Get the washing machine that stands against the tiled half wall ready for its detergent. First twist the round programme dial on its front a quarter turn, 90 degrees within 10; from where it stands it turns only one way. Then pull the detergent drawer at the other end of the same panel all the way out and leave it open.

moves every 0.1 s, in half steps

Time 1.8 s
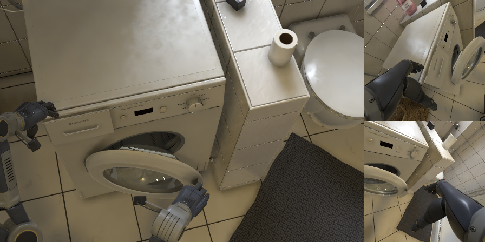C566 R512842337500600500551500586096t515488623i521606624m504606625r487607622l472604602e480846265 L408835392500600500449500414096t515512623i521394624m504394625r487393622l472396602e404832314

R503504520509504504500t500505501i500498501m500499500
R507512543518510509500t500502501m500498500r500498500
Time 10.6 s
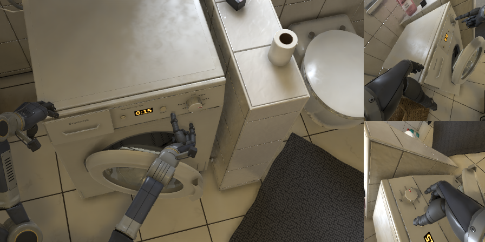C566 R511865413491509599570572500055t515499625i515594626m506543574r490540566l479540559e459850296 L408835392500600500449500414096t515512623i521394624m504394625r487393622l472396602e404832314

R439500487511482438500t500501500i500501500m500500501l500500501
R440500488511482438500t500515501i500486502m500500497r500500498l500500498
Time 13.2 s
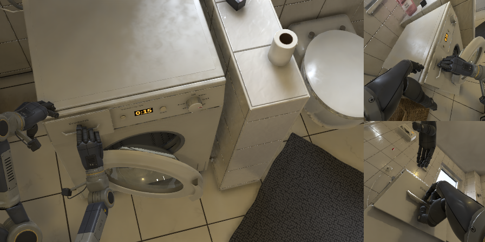C566 R430869408475520595495402519010t517528607i518564607m506543575r490540566l478539559e437858285 L408835392500600500449500414096t515512623i521394624m504394625r487393622l472396602e404832314

R499500504t500503500i500495501
Rt500504500i500495501
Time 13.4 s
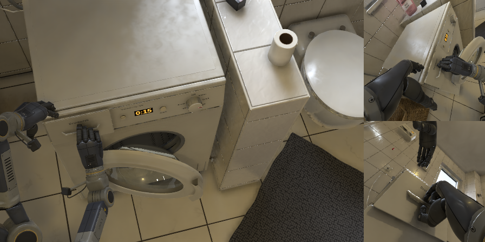C566 R430869408475519595495402519007t517530607i518560608m506543575r490540566l478539559e437857286 L408835392500600500449500414096t515512623i521394624m504394625r487393622l472396602e404832314

Ri501495500
Rt501504500i501494500
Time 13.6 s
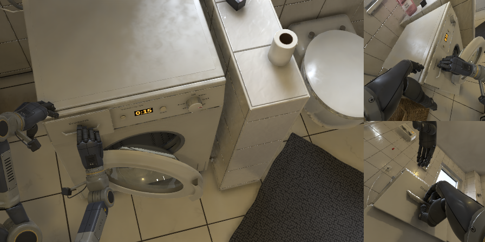C566 R430869408475520595495402519003t517532607i519557608m506543575r490540566l478539559e437857286 L408835392500600500449500414096t515512623i521394624m504394625r487393622l472396602e404832314

Ri501495500
Rt500503500i500495500
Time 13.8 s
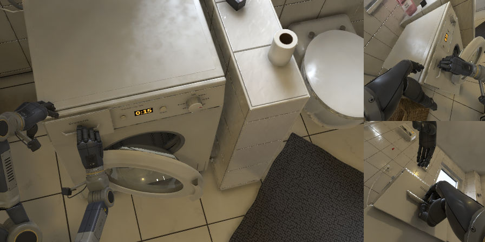C566 R430869408475520595495402519000t518534607i519554609m506543575r490540566l478539559e437857286 L408835392500600500449500414096t515512623i521394624m504394625r487393622l472396602e404832314

Rt500501498i500497498
Rt501509494i502490493m500500497r500500498l501500498
Rt502517489i504484487r500500497
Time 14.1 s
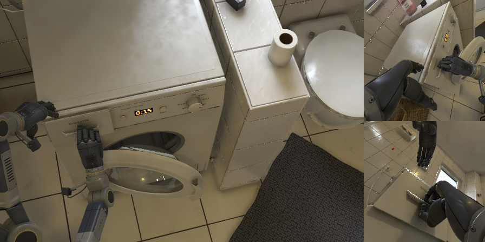C566 R430869408475520595495402519000t518535606i519553608m506543574r490540565l479539559e437857286 L408835392500600500449500414096t515512623i521394624m504394625r487393622l472396602e404832314

Rt502520488i504482486m500500497r500500497l501500497
Rt502518489m500500497r500500497
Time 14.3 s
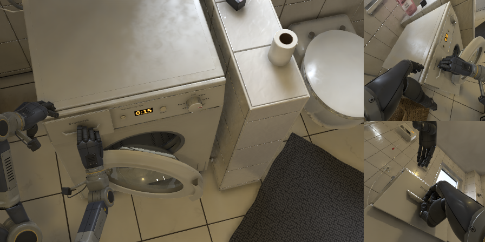C566 R430869409475520595495402519000t518536605i519553607m507543572r490540563l479539557e437857286 L408835392500600500449500414096t515512623i521394624m504394625r487393622l472396602e404832314

Rt502519489i504481487m500500497r500500497l500500498
Rm500500497r500500497l500500498
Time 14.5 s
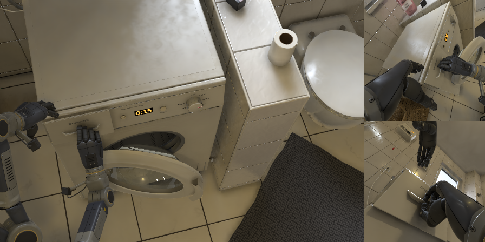C566 R430869408475520595495402519000t518537605i519553607m507543569r490540562l479539556e437857286 L408835392500600500449500414096t515512623i521394624m504394625r487393622l472396602e404832314

Rm500500497r500500497l500501498
hold
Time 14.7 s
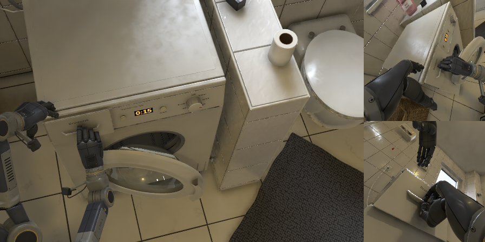C566 R430869408475520595496402519000t518537605i519553608m507543568r490540560l479540554e437857286 L408835392500600500449500414096t515512623i521394624m504394625r487393622l472396602e404832314

Rt503519488i505481485m500500497r500501497l500501498
hold
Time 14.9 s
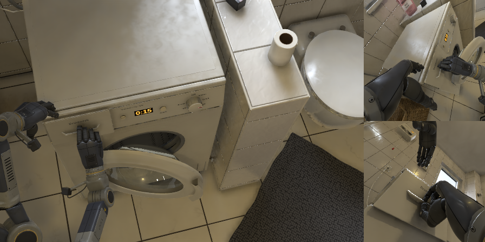C566 R430869408475520595496402519000t518537605i519553608m507544566r490541558l479541553e437857286 L408835392500600500449500414096t515512623i521394624m504394625r487393622l472396602e404832314

Rm500500497l500501498
R500500500m500501498r499501499
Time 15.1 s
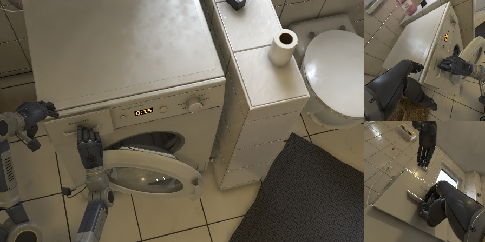C566 R430869408475520595496402519000t518537605i519553607m507544564r490541557l478541552e437857286 L408835392500600500449500414096t515512623i521394624m504394625r487393622l472396602e404832314

hold
hold
R502500490r500502499
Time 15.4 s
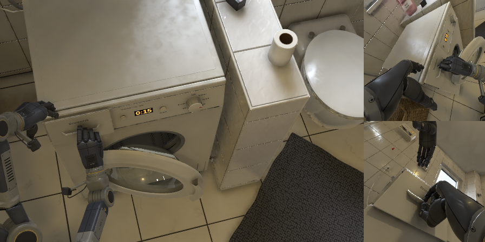C566 R430869408475520595495402519000t518537605i519553607m507544563r490542557l478542551e437857286 L408835392500600500449500414096t515512623i521394624m504394625r487393622l472396602e404832314

R505500476
R510502457
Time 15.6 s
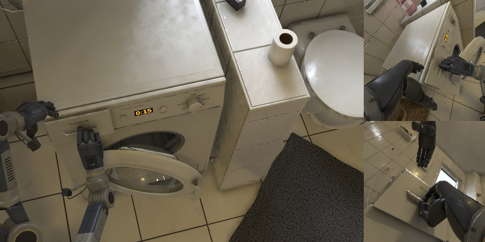C566 R431869407475520595495402519000t518537605i519553608m507544563r490543556l478542551e437858284 L408835393500600500449500414096t515512623i521394624m504394625r487393622l472396602e404832314

R515502437
R519500424
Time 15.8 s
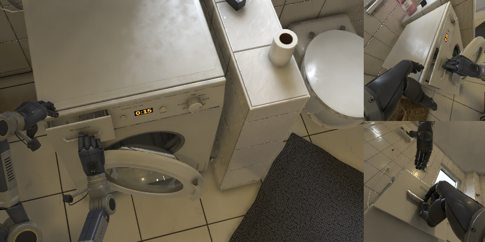C566 R432869401475520595495402519000t518537605i519553608m507544563r490543556l478542551e437859278 L408835392500600500449500414096t515512623i521394624m504394625r487393622l472396602e404832314

R521500416
R521502412
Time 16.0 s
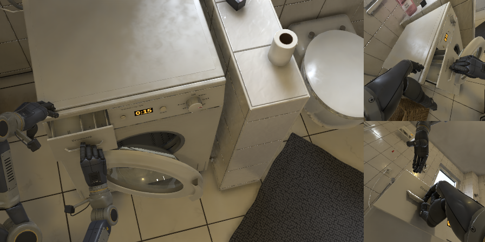C566 R435869392476520595495402519000t518537605i519553608m507544563r490543556l478542551e436860269 L408835392500600500449500414096t515512623i521394624m504394625r487393622l472396602e404832314

R521500412
R522500414
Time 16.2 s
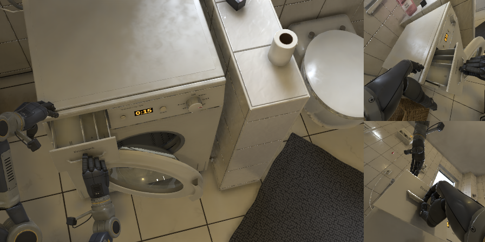C566 R437869382476520595495402519000t518537605i519553608m507544563r490543556l478542551e434860261 L408835392500600500449500414096t515512623i521394624m504394625r487393622l472396602e404832314

R519500422
R517500434
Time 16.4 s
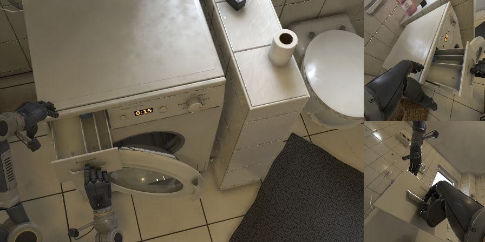C566 R439869374476520595495402519000t518537605i519553608m507544563r490543556l478542551e433859254 L408835392500600500449500414096t515512623i521394624m504394625r487393622l472396602e404832314

R512500447
R507500464
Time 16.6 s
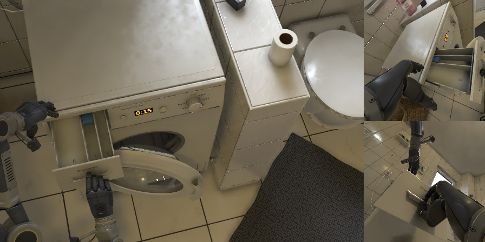C566 R441869368476520595495402519000t518537605i519553608m507544563r490543556l478542551e432858250 L408835392500600500449500414096t515512623i521394624m504394625r487393622l472396602e404832314

R504500478
R502502488
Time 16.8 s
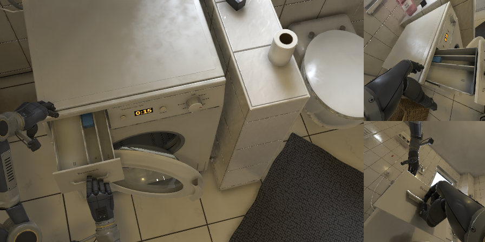C566 R441869366475520595495402519000t518537606i519553608m507544563r490543556l478542551e431858249 L408835393500600500449500414096t515512623i521394624m504394625r487393622l472396602e404832314

Rt502518489i505480483
hold
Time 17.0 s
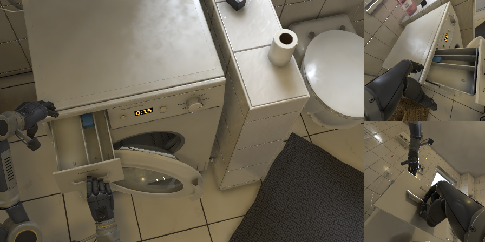C566 R441869366475520595495402519000t518537606i519553608m507544563r490543556l478542551e431858249 L408835393500600500449500414096t515512623i521394624m504394625r487393622l472396602e404832314

hold
R501500496t501509495i503488492
